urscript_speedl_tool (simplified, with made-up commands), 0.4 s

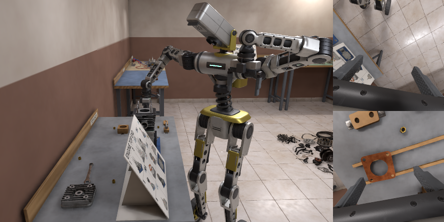R -139 584 1702, -1 100 -1, -4 -1 -100, 108. L 316 249 1023, 0 100 0, 74 0 -68, 110. Base. Camera 1431, 0 32 95, 100 0 0

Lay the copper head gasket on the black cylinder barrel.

right: speedl(in_tool([-0.003, -0.055, 0.063, 0.00, 0.00, 0.00]), a=5)
right: rq_move(4)
left: speedl(in_tool([0.000, 0.000, 0.000, 0.00, 0.00, 0.00]), a=5)
left: rq_move(0)
set_base([0.000, 0.000, 0.000])
